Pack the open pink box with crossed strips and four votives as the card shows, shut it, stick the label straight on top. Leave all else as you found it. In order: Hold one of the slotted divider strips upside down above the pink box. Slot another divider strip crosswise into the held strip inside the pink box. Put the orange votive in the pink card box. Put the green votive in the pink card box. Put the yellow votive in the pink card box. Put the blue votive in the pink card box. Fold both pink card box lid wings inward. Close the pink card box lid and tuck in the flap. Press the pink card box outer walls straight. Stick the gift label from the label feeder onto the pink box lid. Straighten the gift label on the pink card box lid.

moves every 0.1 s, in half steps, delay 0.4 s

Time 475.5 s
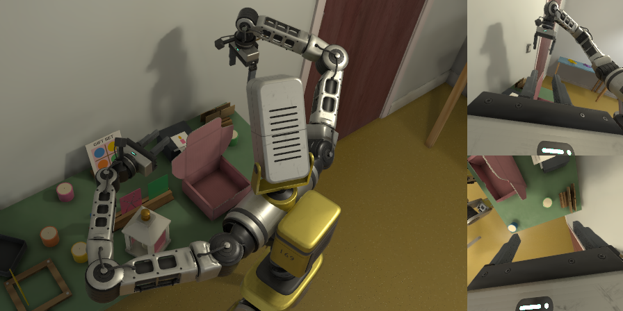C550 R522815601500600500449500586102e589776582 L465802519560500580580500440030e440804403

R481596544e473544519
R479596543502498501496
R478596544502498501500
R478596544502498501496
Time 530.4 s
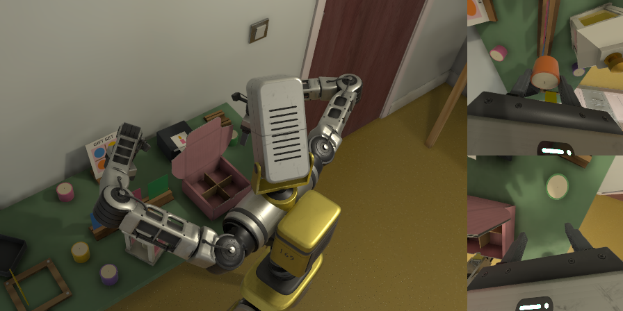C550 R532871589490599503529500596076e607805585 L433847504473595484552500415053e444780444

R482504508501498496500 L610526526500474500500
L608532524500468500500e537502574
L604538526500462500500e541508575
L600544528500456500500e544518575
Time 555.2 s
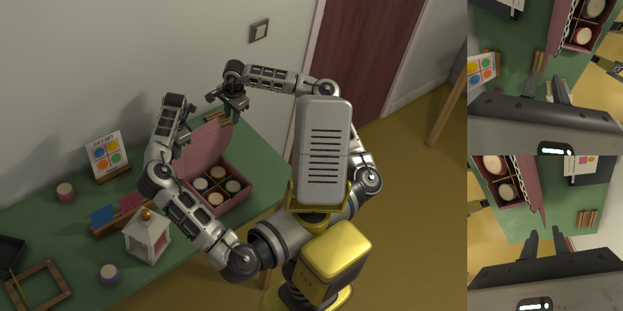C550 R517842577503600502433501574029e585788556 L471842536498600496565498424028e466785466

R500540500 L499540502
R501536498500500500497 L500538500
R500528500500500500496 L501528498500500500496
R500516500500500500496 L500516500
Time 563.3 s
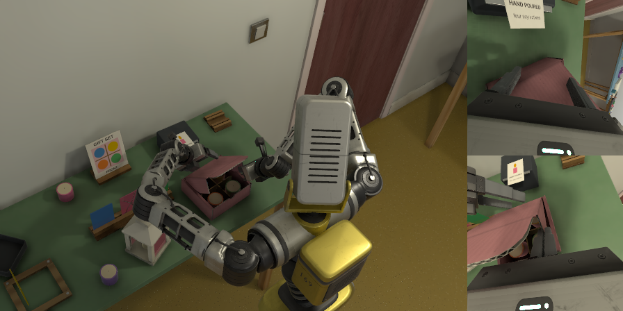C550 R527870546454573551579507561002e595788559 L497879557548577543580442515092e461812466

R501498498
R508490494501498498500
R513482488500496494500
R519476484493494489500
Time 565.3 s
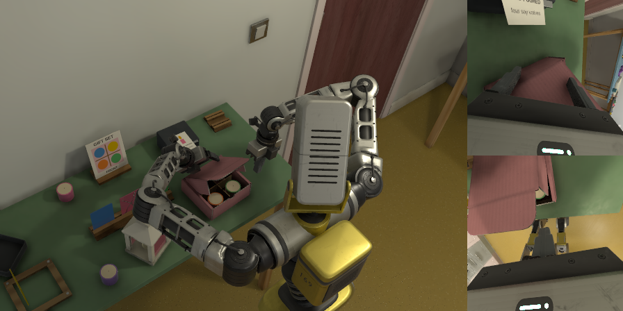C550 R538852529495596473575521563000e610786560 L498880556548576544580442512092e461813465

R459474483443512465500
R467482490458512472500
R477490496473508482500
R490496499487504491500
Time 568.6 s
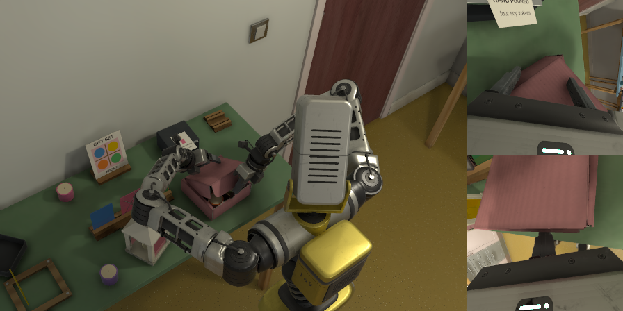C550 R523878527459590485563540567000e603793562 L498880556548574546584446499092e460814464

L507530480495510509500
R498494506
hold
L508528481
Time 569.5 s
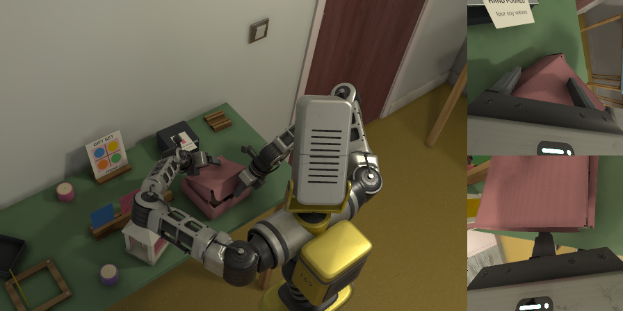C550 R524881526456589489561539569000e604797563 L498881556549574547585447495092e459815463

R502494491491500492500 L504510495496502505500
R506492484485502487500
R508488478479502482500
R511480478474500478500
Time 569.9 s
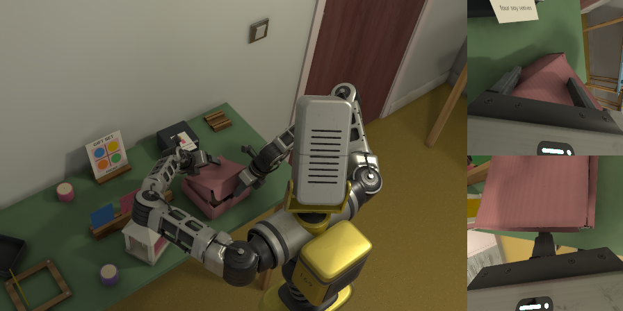C550 R524881526456589489561539568000e604797563 L498881555549575545584445501092e460814464

R515474479473500477500
R515468479473500477500
R516462482473500477500
R508458494476500482500
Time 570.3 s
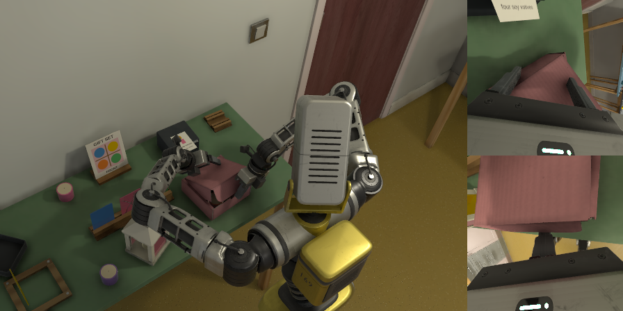C550 R526879522467591477567540563000e602796562 L498881555548575544584445501092e460814464

R499458510480500486500 L504508495
R492462522488500490500
R489470525494500495500
R492482519
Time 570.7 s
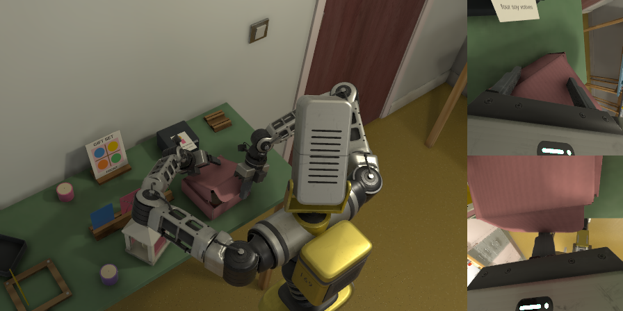C550 R530872518483590459574539555000e603797563 L498881555548575544584445501092e460814464

R495492515500502500500
hold
hold
hold
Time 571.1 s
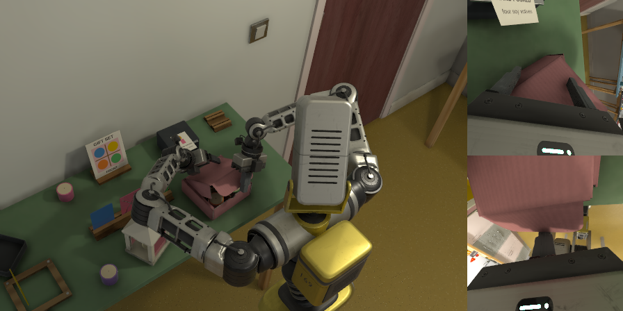C550 R529865520489587451576539552000e602797563 L498879556548575546583445502092e460814464

R499500507
R504502501
R512504495
R516504490 L508520491
R518500482
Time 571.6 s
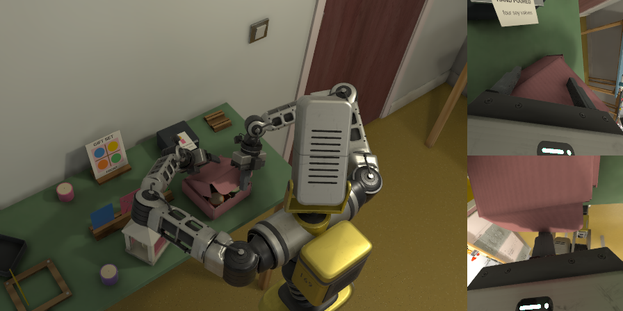C550 R529865520489587451576539552000e602797563 L498879556548574546583445502092e460814464

R520492477
R512472486e511478496
R500458500
R484468518498500499500
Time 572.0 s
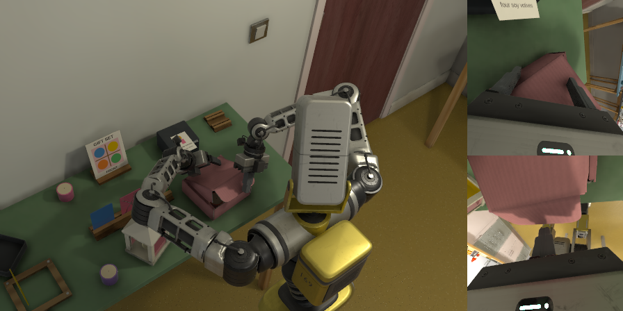C550 R532866518489587452576539552000e604797563 L499881555548576544584445501092e460814464

R473488532495500496500
R471502533
R475504526497500497500
R485502514
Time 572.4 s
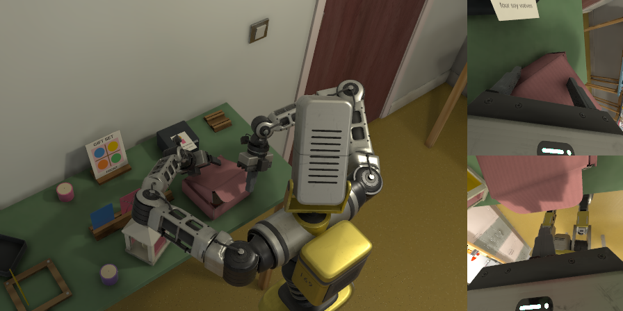C550 R532859518489587452577539551000e606793562 L499881555548576544584446501092e460814464

R495502506
hold
hold
R501514498503500503500
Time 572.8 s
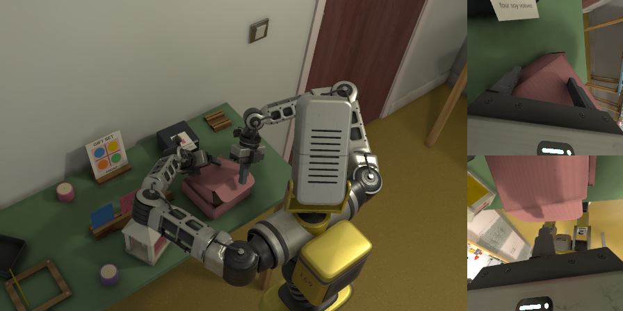C550 R527859523491586449577538550000e601795562 L499881555548576544584446501092e460814464

R503528497506498505500 L501506496
R500532500511498509500
R496528505517500514500
R493526508521500518500
R492526509521500521500
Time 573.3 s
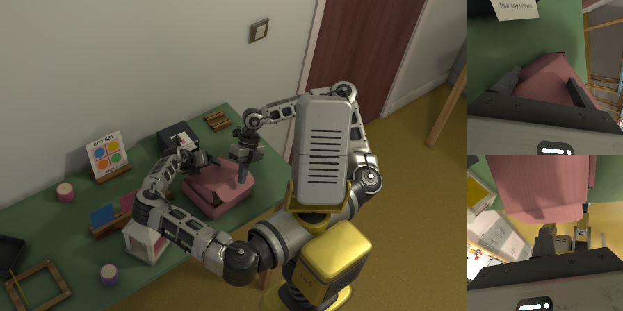C550 R527862523490586451577539551000e601796562 L499881555548576544584446501092e460814464

R491524513523500522500
R491520513524500521500e504480495
R488518514523502520500
R488516514521500518500
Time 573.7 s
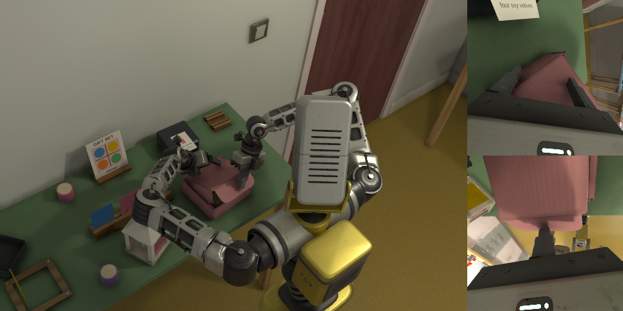C550 R526868524480590462572540557000e604796562 L499881555548576544584446501092e460814464

R490512512518500516500 L501506498
R491508511515500513500 L500506497500502503500
R492510509512500510500 L501508496500504503500
R496512505509500508500 L502508494500506503500
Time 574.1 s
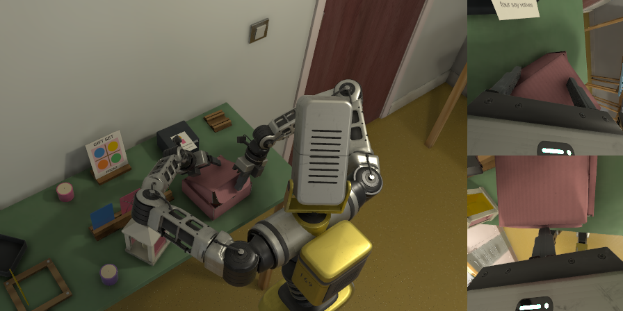C550 R524872526465591478566541563000e605792562 L499881555548576544584446501092e460814464

R499516502506500505500 L504510495502506504500
R500516500505500504500 L502510494502506504500
R500516500e496506502 L502512494500506506500
R502518501e496506502 L504512493500506506500
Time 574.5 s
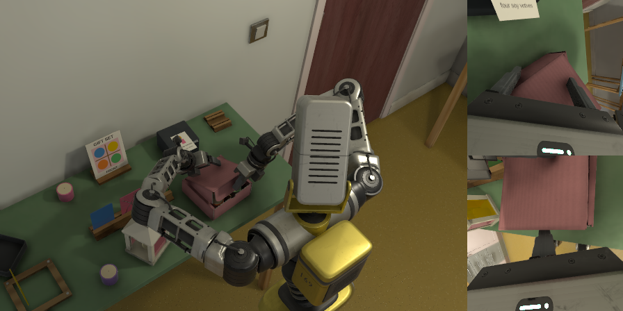C550 R523874528457589487562540568000e604792562 L498882555548576544584446500092e460814464

R502518501500502500500e496510502 L502512491500506506500
R502518501 L502512491502506504500
L502510491500506503500
hold
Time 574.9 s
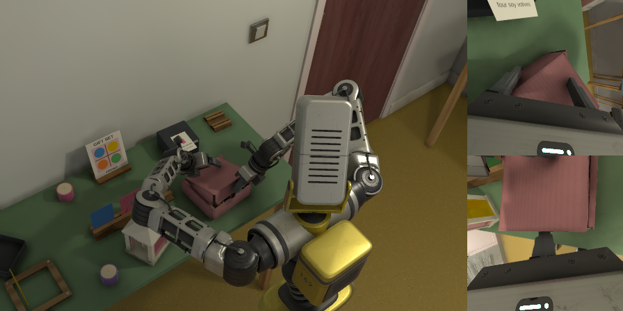C550 R523878527455589488560540569000e604794562 L499882555548576544585448497092e460815464

hold
R504498495
R509492492500502500510 L501508493
R509474502494510498509e527498502 L502512491499504504500
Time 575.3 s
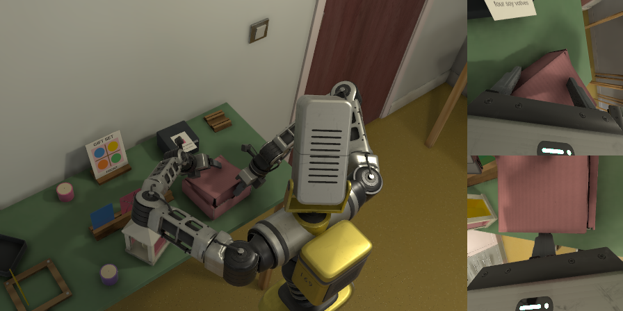C550 R524880527455588488561540569000e603795562 L499883555548576545586449494092e460815464

R506460518484520497519e541500501 L502516491500506506500
R496458541473532495500e548500502 L502522489500510506500
R485462564464540496521 L503526487502510507500
R470464585465546501500 L503530484499510507500
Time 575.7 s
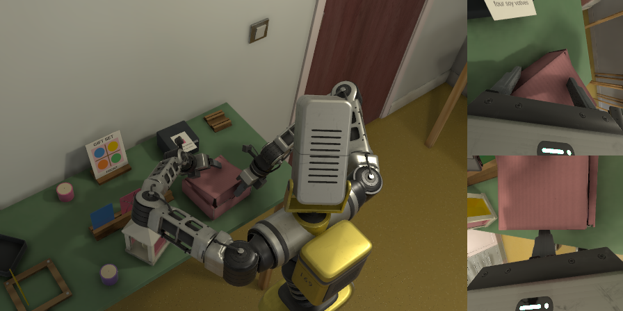C550 R525879526455588488562540568010e606795562 L499883555548575545586449494092e460815464

R458468598466548505511 L510536479496514507500
R444466608470548514500 L518540473
R435462610473548519500 L525540468
R421458611476550525500 L534530463
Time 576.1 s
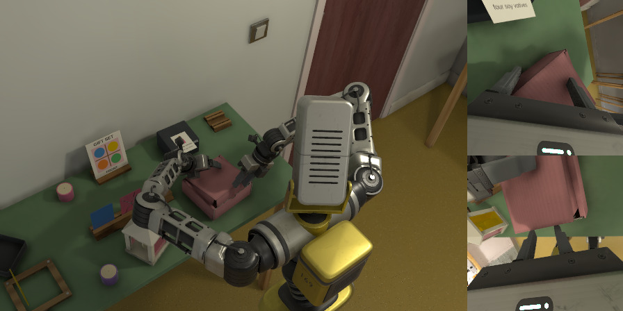C550 R525871533456587478578549539038e615797563 L498883556547574549587451492092e459816463

R405456611478552531500 L547516461
R392454605480552536507 L561496463e507470514
R502506494501498498500 L499502502500500500500e500498500
hold
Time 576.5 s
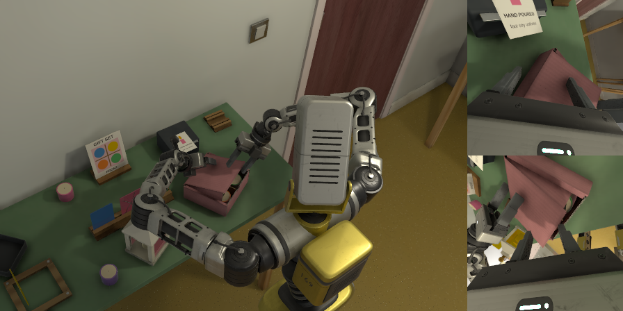C550 R520866548448580470585553494052e618803563 L493882558543573553588452494089e458816462

L491516508502500504497
L505502504499504504500
L503504503
hold
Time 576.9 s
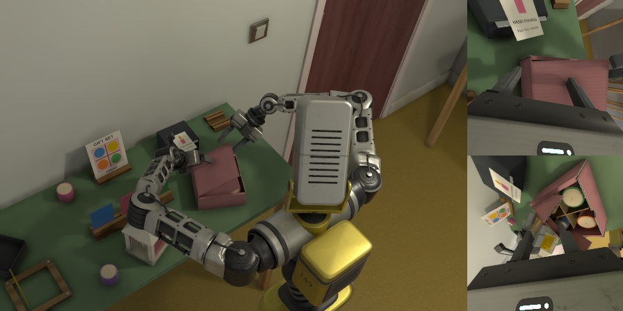C550 R518864556444578470583552481050e618803563 L489879556543573553587451496092e457815460

R497506500500500506500 L503506503499500507500
R500510503499500510500 L503506503498500511500
R503514503498500511500 L504506501497500516500
R503516503497500513500 L504508501496500517500
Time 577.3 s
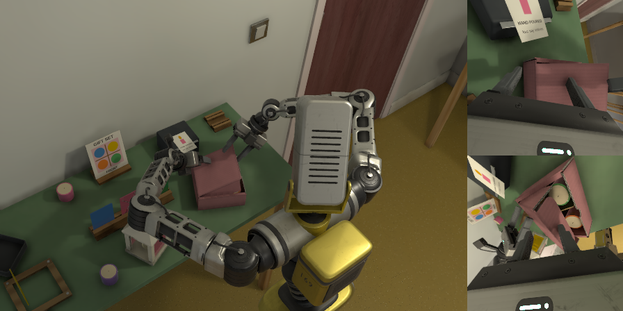C550 R518864555444578471583553481050e618803563 L490879556543573552588452495089e457815460

R503518503497500516500 L504508501496500517500
R502518501497500516500 L504508501497500516500
R502516501498502514500 L504508501497500513500
R502516501500502513500 L504508501497500513500
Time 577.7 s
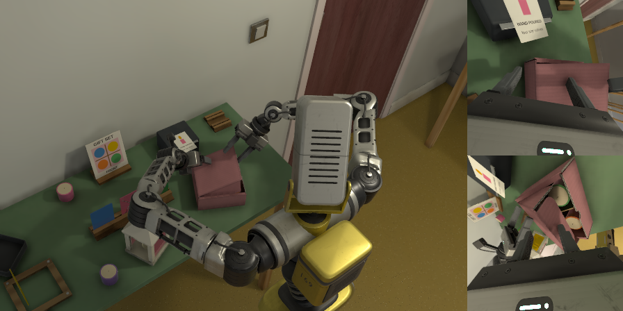C550 R519866555439574470579558481050e622807563 L490879556537577552591459495089e459810462

R499512502499500510500 L504508501498500511500
R499510502498500509500 L503508503498500509500
hold
hold
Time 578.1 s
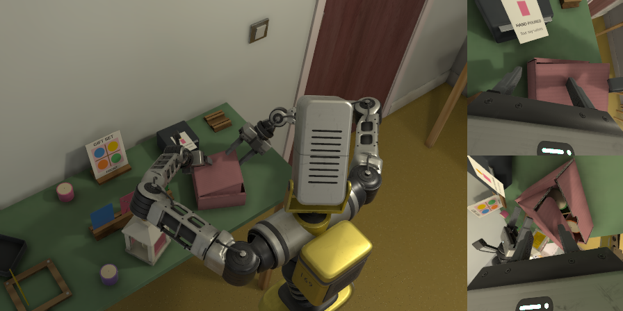C550 R520869556432567469573565479050e626813562 L490880557530581550595468496089e461805465

hold
R499500502
R506498502
R513496503
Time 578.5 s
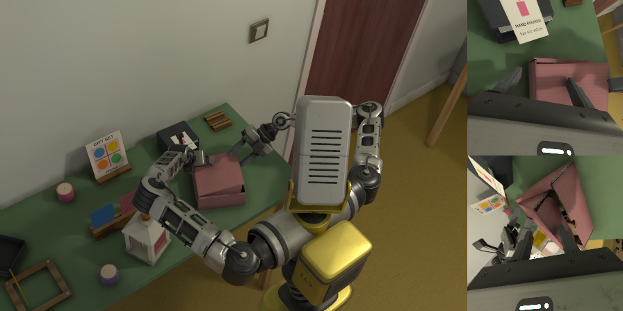C550 R521871556429563468570568478050e627815562 L490880557526583549596472496089e462803466

R522492505 L502506501
R536490507
R542486510
R536488507
